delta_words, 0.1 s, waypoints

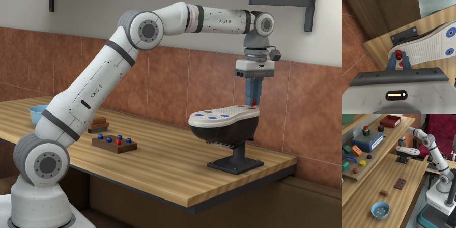R 251 280 1529, 0 100 0, -84 0 -54, 16. Base. Camera 478, 1 21 98, 100 -4 0

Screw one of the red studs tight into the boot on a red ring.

R right 2 down 7 away 2 cw 1 close 15 B501500500
